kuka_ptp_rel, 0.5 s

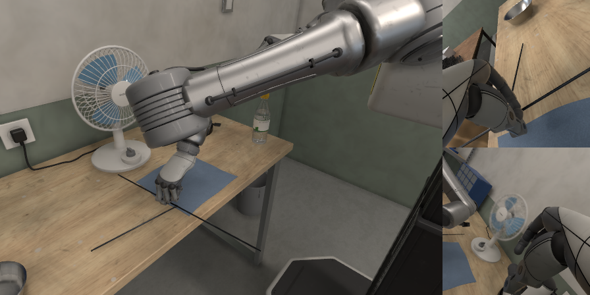R joints 91 55 -117 144 -16 -58 114, 467 12 333, 33 34 -88, 62 62 47, 7, tips 17 34 122, 18 67 124, 6 47 80, -11 43 71. L joints 46 59 -73 94 -131 101 -29, 481 407 29, -1 5 -100, 21 -98 -5, 0, tips 19 -46 122, 19 -59 124, 7 -48 68, -11 -46 60. Torso joints 830. Camera 20 756 550, 54 -67 -51, -76 -65 4

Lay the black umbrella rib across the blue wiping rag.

R: PTP_REL {A1 0.28, A2 0.14, A3 0.07, A4 0.14, A5 0.30, A6 0.09, A7 -0.01}
R: GRIP(7.6)
L: PTP_REL {A1 3.77, A2 -4.72, A3 -4.59, A4 3.97, A5 0.00, A6 1.65, A7 3.17}
SET_torso({t1 -2.0})
